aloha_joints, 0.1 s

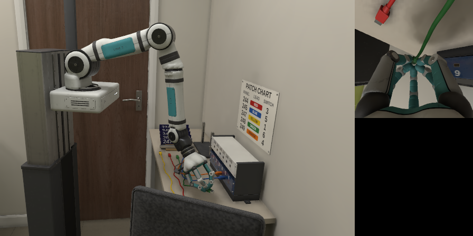R joints 6 63 110 36 -37 -51, 615 -145 79, 54 -41 -73, 84 26 48, 10, tips 0 -18 145, 16 2 143, 6 9 141, -6 8 141, -9 -5 140. Torso joints 868. Base. Camera 500 -1167 651, -2 96 -27, 100 4 5
[0.101, 1.099, 1.923, 0.627, -0.651, -0.897, 0.06, 0.000, -0.018, 0.145, 0.016, 0.002, 0.143, 0.006, 0.009, 0.141, -0.006, 0.008, 0.141, -0.009, -0.005, 0.140, 0.868, 0.000, 0.000, 0.000]

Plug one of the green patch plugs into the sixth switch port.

[0.122, 1.087, 1.952, 0.431, -0.649, -0.886, 0.00, 0.000, -0.011, 0.141, 0.004, -0.001, 0.138, 0.004, 0.006, 0.139, -0.003, 0.005, 0.138, -0.007, -0.002, 0.139, 0.868, 0.000, 0.000, 0.000]
